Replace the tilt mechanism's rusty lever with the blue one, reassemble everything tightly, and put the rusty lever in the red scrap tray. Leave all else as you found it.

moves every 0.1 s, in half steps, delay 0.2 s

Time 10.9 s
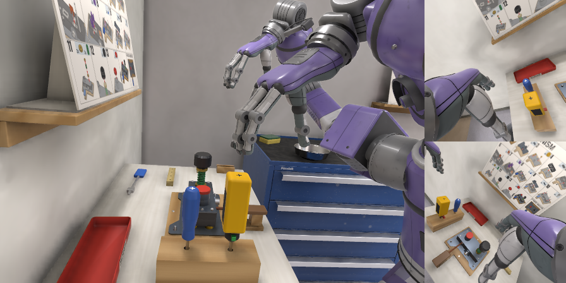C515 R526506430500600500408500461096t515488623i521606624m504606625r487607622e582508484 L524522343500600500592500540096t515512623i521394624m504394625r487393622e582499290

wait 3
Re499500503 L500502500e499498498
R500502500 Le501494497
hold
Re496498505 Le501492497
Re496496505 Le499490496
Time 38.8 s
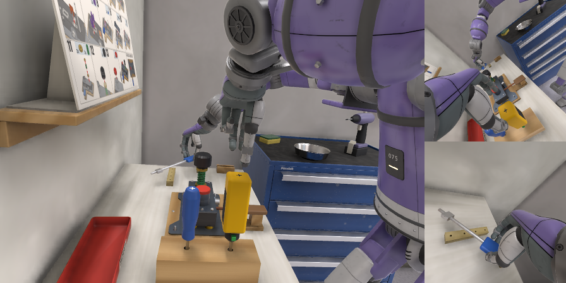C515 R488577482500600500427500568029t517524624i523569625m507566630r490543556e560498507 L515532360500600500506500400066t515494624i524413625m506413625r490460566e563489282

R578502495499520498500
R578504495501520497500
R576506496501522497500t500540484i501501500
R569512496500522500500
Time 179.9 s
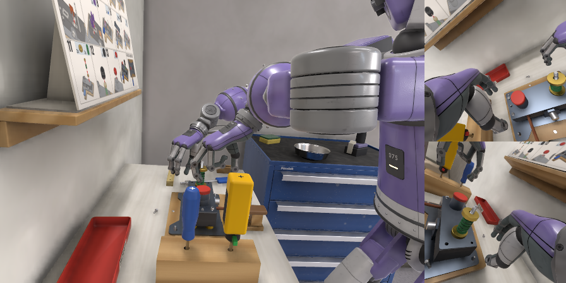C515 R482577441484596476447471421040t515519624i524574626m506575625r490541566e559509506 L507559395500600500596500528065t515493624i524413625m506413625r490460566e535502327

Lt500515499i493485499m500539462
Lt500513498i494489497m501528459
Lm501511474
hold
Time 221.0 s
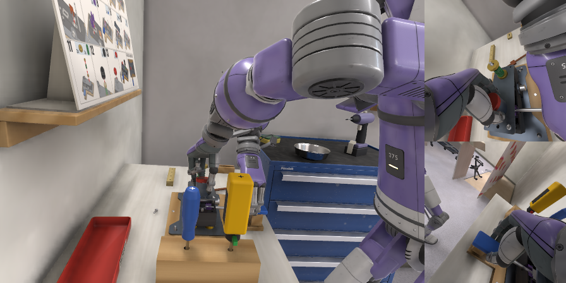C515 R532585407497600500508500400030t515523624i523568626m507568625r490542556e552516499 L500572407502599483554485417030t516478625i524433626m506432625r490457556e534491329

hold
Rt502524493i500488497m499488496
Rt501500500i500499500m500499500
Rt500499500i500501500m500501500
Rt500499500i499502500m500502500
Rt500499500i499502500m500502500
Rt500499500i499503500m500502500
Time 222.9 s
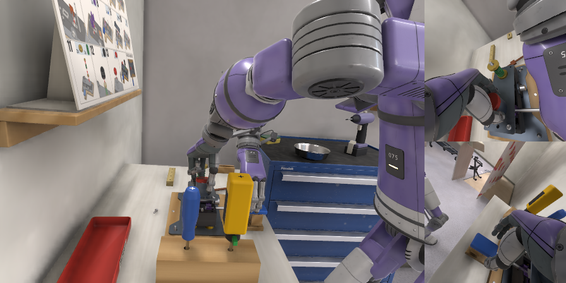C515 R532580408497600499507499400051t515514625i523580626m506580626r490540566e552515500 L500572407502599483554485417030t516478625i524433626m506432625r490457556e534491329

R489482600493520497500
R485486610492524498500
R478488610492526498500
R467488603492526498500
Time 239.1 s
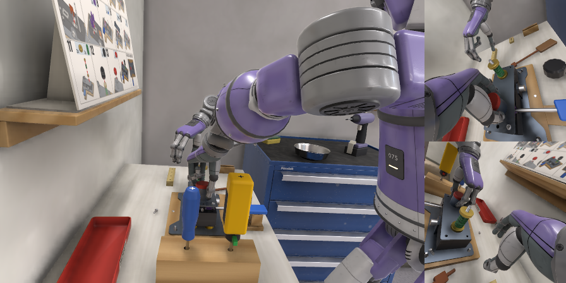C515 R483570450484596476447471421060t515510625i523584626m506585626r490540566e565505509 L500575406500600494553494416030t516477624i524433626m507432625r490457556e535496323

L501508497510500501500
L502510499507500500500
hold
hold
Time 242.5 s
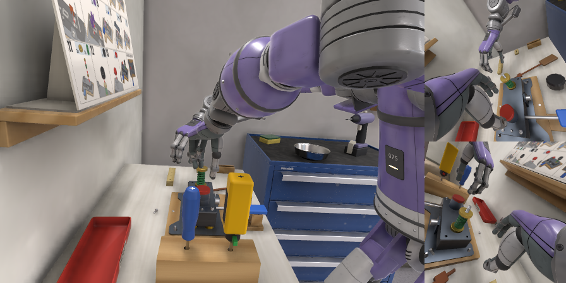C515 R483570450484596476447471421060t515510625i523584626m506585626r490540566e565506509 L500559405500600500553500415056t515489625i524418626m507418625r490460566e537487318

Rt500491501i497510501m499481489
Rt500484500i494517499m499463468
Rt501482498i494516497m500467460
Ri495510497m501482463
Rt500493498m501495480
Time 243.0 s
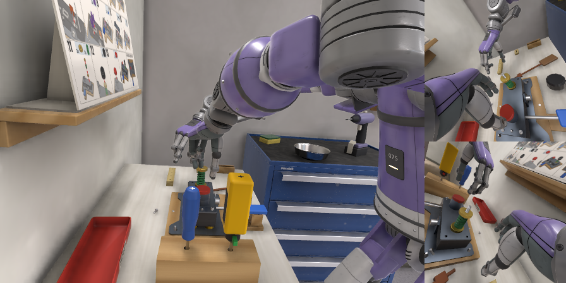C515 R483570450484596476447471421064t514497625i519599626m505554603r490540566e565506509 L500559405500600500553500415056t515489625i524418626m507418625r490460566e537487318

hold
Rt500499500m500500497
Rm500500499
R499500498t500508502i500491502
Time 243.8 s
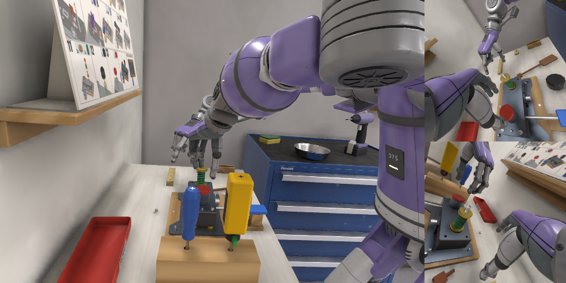C515 R481571449486596478448474419057t515497625i515593625m506544575r490540566e563506508 L500559405500600500553500415056t515489625i524418626m507418625r490460566e537487318

R433518422531470485500t500512486i501490487e382502403
R442528407527470487500t500511484i501490493e390506390
R467542402517478494500t501510488i502490498e421516404
R486546404508486497500t502512495i501495500
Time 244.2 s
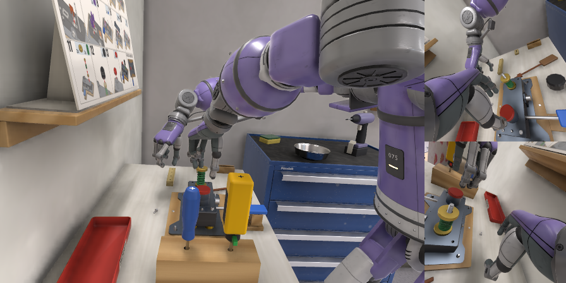C515 R470574437498600494463494407034t516512615i516577608m506544575r490540566e544507495 L500559405500600500553500415056t515489625i524418626m507418625r490460566e537487318

R498548423503492501500t502510498i501495500
R501550442t500503500i500497500
R500552467499498503500
R500552486t500499500
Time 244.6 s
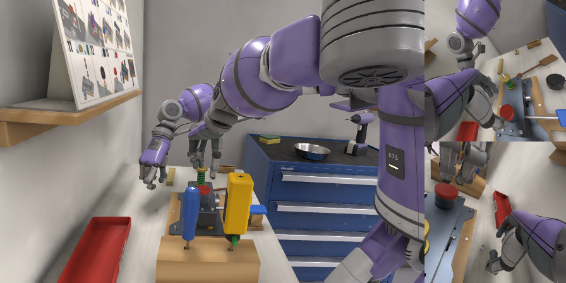C515 R467584419501600500473501404017t517524607i517568608m506544575r490540566e532511477 L500559405500600500553500415056t515489625i524418626m507418625r490460566e537487318

R501544497t500503500
R500534500t501504500
R500520500500500500500t500501499i500497499m500500499
Rt500501500i500499500m500500499
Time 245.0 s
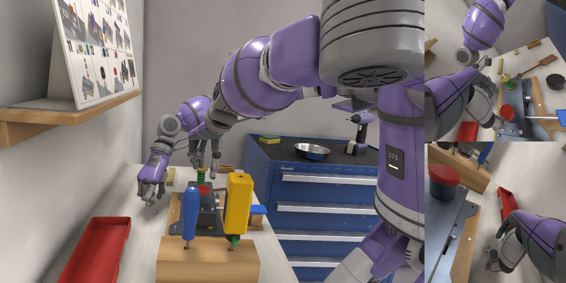C515 R467593416500600500473500404016t517525607i517567608m506544574r490540566e531518472 L500559405500600500553500415056t515489625i524418626m507418625r490460566e537487318

Rt500501499i500498499
Rt500504499i500497499m500500498r500500498
Rt500501500i500501500m500500501r500500501 L503502501t500498500i500502500m500503500
Rr500500501 L512502507499502503500t500492500i500508500m500508500
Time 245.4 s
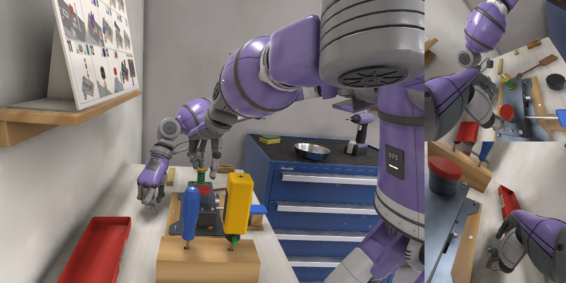C515 R467595416500600500473500404013t517527606i517565607m506543573r490540566e531519471 L500559405500600500553500415056t515489625i524418626m507418625r490460566e537487318

L524504515497506507500t500489500i500512500m500512500
L546504530493510512500t500489500i500513500m500512500
L566508543490516518500t500489500i500507500m500510500
L576520558488520522500t500496500i500506500m500505500
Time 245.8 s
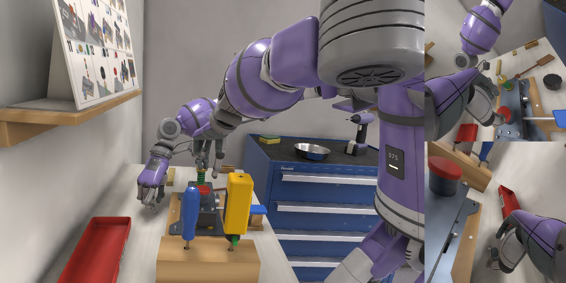C515 R467595416500600500473500404013t517528606i517567607m506543574r490540566e531519471 L503560407497600499551501414038t515480625i524427626m507428625r490460566e537487319

L574534569486524526500t500496500m500503500
L553550578486524530500t500497499i500504499m500502499e481538589
L530562579489522531500t500491497i499505498m500505498r500500499
L509566568491518530500t500498500i500500499m500501500r500500501e494574575
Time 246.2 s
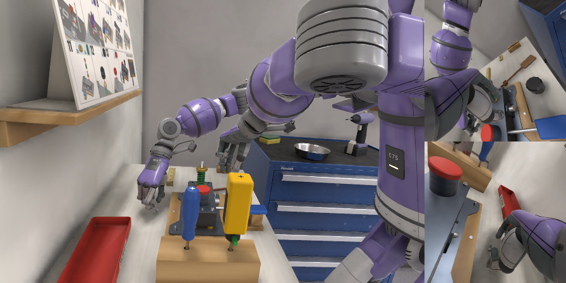C515 R467595416500600500473500404013t517528606i517567607m506543574r490540566e531519471 L518565419479597492537500407023t515473625i524435626m507435625r490460566e534490328

L496558553494514523500i500499501m500499501e503586548
L485550531495510515500r500500501e509580521
L478538514499504506500e510562505
L475530502e508544495
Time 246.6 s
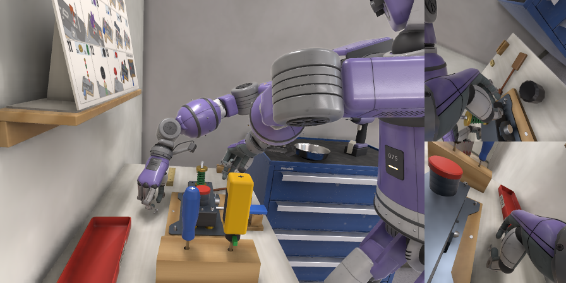C515 R467595416500600500473500404013t517528606i517567607m506543574r490540566e531520471 L518577433460591489526500403019t515470624i524436625m507436625r490460566e533503344

L479524497e507532493
L487512499e504518495
hold
hold
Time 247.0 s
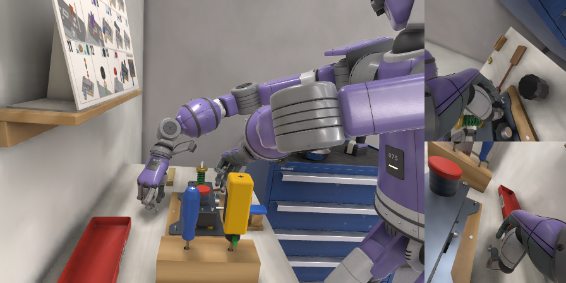C515 R467595416500600500473500404013t517528606i517567607m506543574r490540566e531519471 L514583433459591489525500403019t515471625i524436626m507436625r490460566e535513344

hold
hold
L497500499
Le504512495
L494500499e506518494
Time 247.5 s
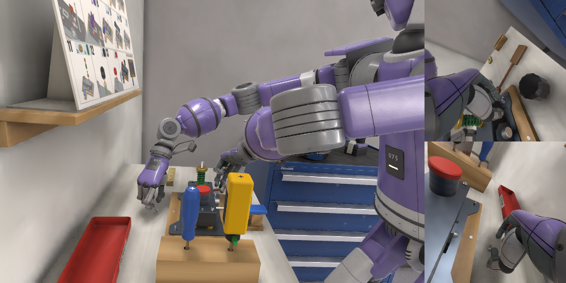C515 R467595416500600500473500404013t517528606i517567607m506543574r490540566e531519471 L514583433459591490525500403019t515471625i524436626m507436625r490460566e535514344

Le506518494
L494500499e504516495
L494500499e504516495
L494500499e504516495
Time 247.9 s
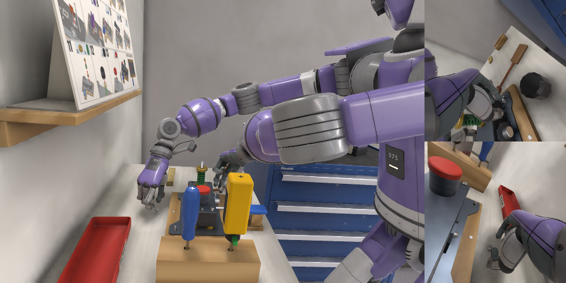C515 R467595416500600500473500404013t517528606i517567607m506543574r490540566e531519471 L513583433459591490525500403019t515471625i524436626m507436625r490460566e536517343

L496500501e505514497
L497500499e503510498
hold
hold
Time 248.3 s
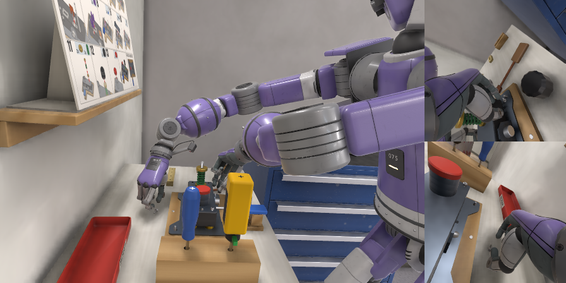C515 R467595416500600500473500404013t517528606i517567607m506543574r490540566e531519471 L512583433459591490525500403019t515471625i524436626m507436625r490460566e537520342

hold
hold
L497500499
hold
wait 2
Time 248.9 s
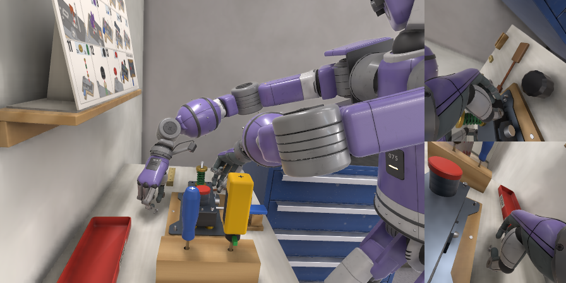C515 R467595416500600500473500404013t517528606i517567607m506543574r490540566e531519471 L511583433459591490525500403019t515471625i524436626m507436625r490460566e537520342

L497500499
hold
L496500501m499500500
hold
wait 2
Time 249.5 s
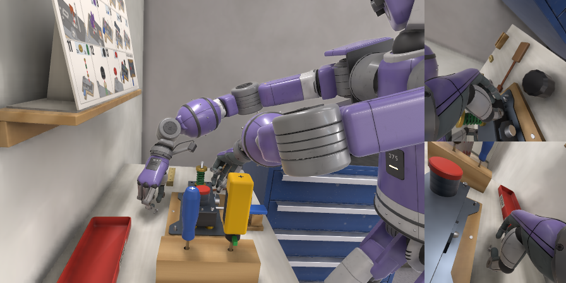C515 R467595416500600500473500404013t517528606i517567607m506543574r490540566e531519471 L511583433459591490525500403019t515471625i524436626m506436625r490460566e537520342

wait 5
R498506501 L507496500
R498512501 L519492500m500499501
R500516500 L530486495501498497500m500499500
R500514500 L532476486502494492500
R500514500 L524454468507486481500m500500499
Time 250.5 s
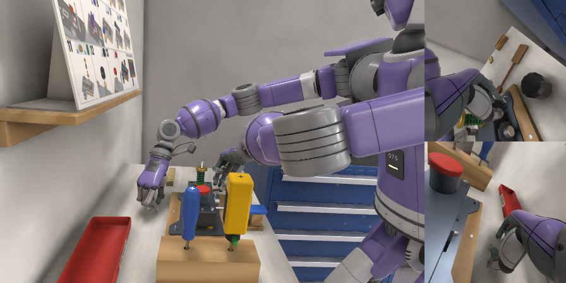C515 R467597416500600500474500404013t517528606i517567607m506543574r490540566e531520471 L513582433459591490525500403020t515471625i524436626m506435626r490460566e537520341

R500512500 L514434448510480472500m500501500
R499508498 L497426430511476466500e500456423
L485426422513474465500e507454415
L469438423515474469500
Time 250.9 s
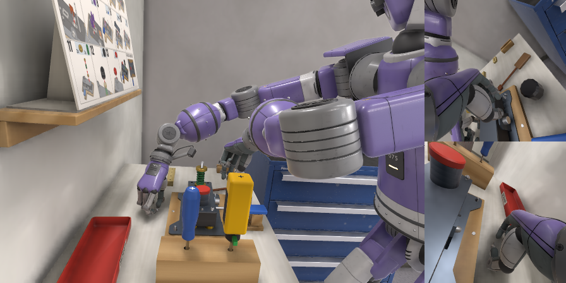C515 R467599416500600500473500404013t517528606i517567607m506543574r490540566e531522470 L518572425474596491536501407020t515471625i524436626m506435625r490460566e537517334

L460456428513478472500
L464472445509484480500
L477484468505490490500
L487492484
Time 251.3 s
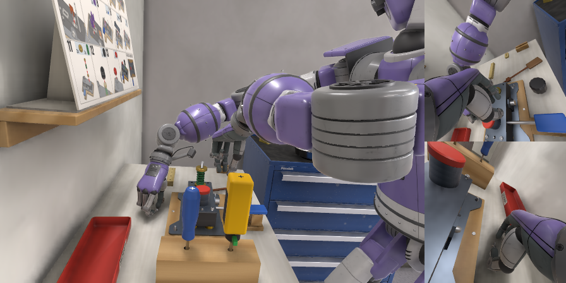C515 R467600416500600500473500404013t517528606i517567607m506543574r490540566e531522469 L513560410496600498551500414019t515471625i524436626m506436625r490460566e539510317

L495498496501498497500
hold
hold
hold
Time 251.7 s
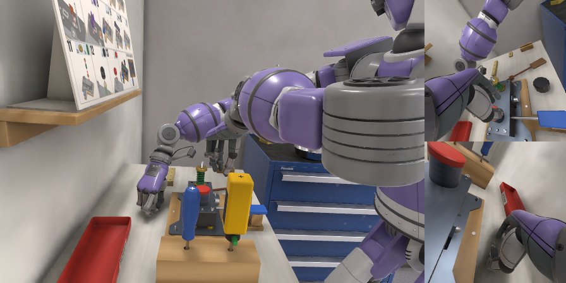C515 R467599416500600500473500404013t517528606i517567607m506543574r490540566e531522469 L511559407500600500554500416019t515471625i524436626m506436625r490460566e540509313

hold
R500502500
R500504500
hold
R500504500
hold
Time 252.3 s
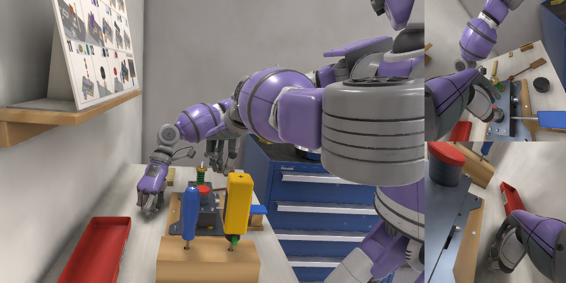C515 R467600416500600500473500404013t517528606i517567607m506543574r490540566e531522469 L511559407500600500554500416019t515471625i524436626m506436625r490460566e540509313

hold
hold
R500502500
hold
R500502500
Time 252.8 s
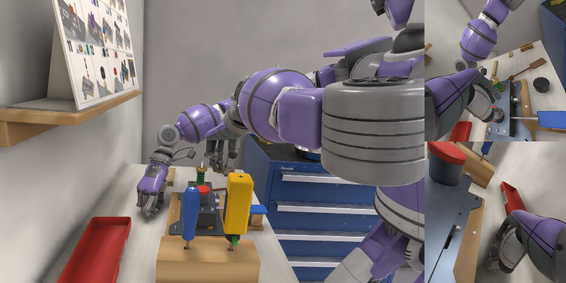C515 R467600416500600500473500404013t517528606i517567607m506543574r490540566e531523469 L511559407500600500554500416019t515471625i524436626m506436625r490460566e540509313

R500502500
R500504500
R500504500
hold
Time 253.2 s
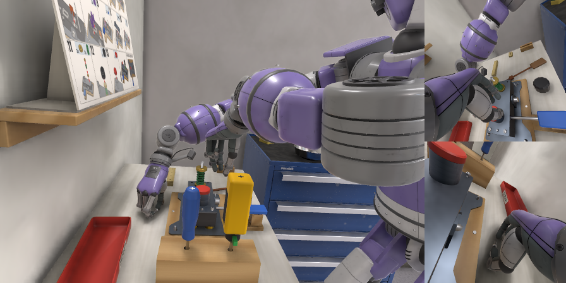C515 R467601416500600500473500404013t517528606i517567607m506543574r490540566e531523468 L511559407500600500554500416019t515471625i524436626m506436625r490460566e540509313

hold
Rt500505500i500496501
hold
R501504502i500496501
R501504502i501495500
hold
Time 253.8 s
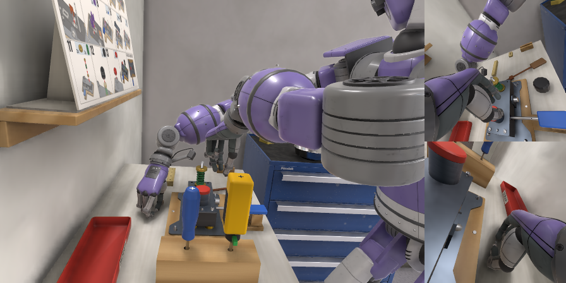C515 R467601416500600500473500404008t517531606i518564608m506543574r490540566e531523468 L511559407500600500554500416019t515471625i524436626m506436625r490460566e540509313

Rt500501500i500495500
Rt501498500i499500500 L500500500
Rt501501499i500498499m500500498r500500498
Rt501502498m500500497r500500497
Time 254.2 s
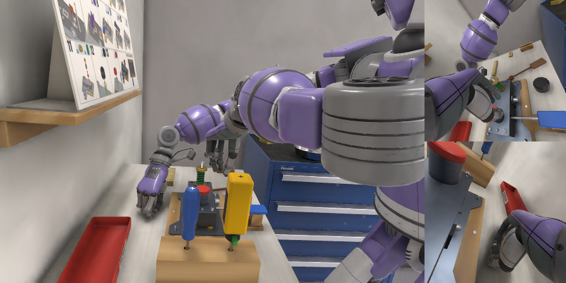C515 R467601416500600500473500404005t517532606i518560608m506543574r490540566e531523468 L511559407500600500554500416019t515471625i524436626m506436625r490460566e540509313

R501502502t500503499i500496499m500500497r500500497
Rt500503499i501496499m500500497r500500497
Rm500500497r500500497
Rm500500497r500500497
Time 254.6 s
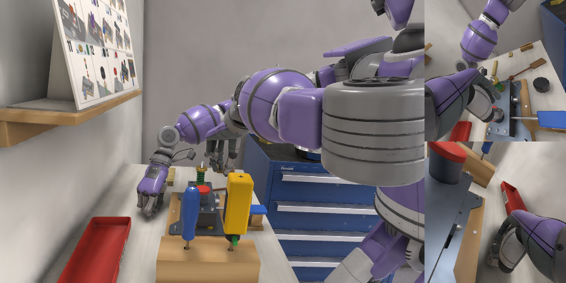C515 R467601416500600500473500404004t518533606i518560607m506543572r490540564e531523468 L511559407500600500554500416019t515471625i524436626m506436625r490460566e540509313

Rm500500497r500500497
hold
Rm500500497r500501498
hold
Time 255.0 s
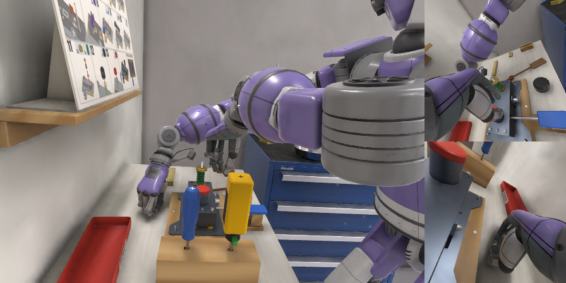C515 R467601416500600500473500404004t518533606i519560607m506544568r490540560e531523468 L511559407500600500554500416019t515471625i524436626m506436625r490460566e540509313

R500498500
R500496500m500501499r500501499
R500492500
R500488500
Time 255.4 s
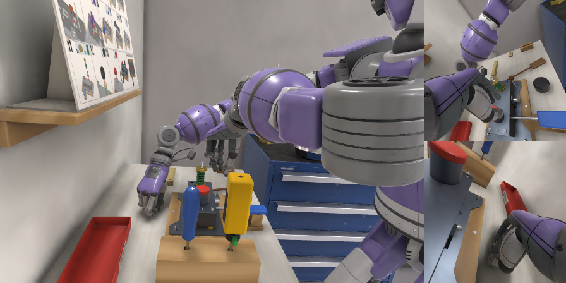C515 R467601416500600500473500404004t518533606i519559607m506544565r490541558e531523468 L511559407500600500554500416019t515471625i524436626m506436625r490460566e540509313

R500482500t500502500i500498500r500501500
R500482500t499500501i499500502m500499510r500498509
R500488500t500503501i500497502
Rt500504501i500496501
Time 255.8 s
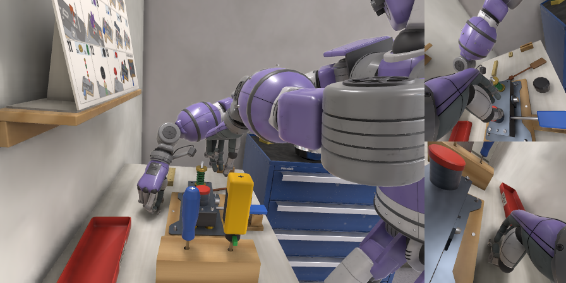C515 R467598416500600500473500404000t518536605i519556606m506544565r490542557e531522470 L511559407500600500554500416019t515471625i524436626m506436625r490460566e540509313

Ri501495500
Rt500504500
Rt500504500
Rt500500499i500499499
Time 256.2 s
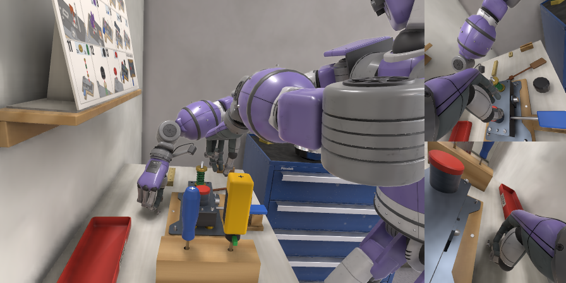C515 R467597416500600500473500404000t518539607i519552608m506543574r490540566e531521470 L511559407500600500554500416019t515471625i524436626m506436625r490460566e540509313

Rt500497499i500501499
Rt500493500i499507499
Rt500489502i498513500
Rt500490501i498513500
Ri499508500
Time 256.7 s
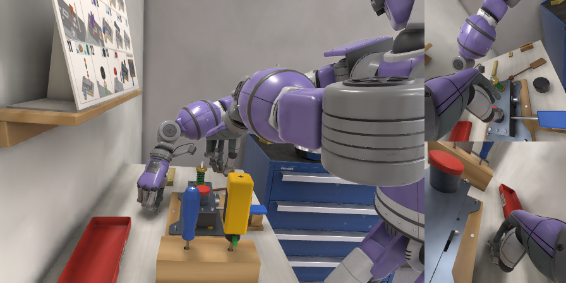C515 R467597416500600500473500404000t518536606i519556608m506543574r490540566e531521470 L511559407500600500554500416019t515471625i524436626m506436625r490460566e540509313

Rt500498499
hold
hold
R502500499500496500500
R505502497500488500500
